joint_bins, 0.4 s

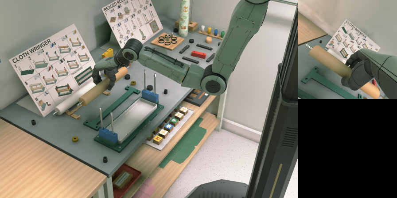R joints 4 8 102 -13 -70 18, 650 -61 164, 9 -3 -100, 93 -36 9, 37, tips 19 33 148, 31 89 150, 8 89 149, -14 51 67. Torso joints 782. Base. Camera 171 1189 1119, 17 -77 -62, -98 -22 0

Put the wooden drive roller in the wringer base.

117 110 188 127 76 127 49 128 128 128 128 128 128 128 128 128 128 128 128 128 128 128 128
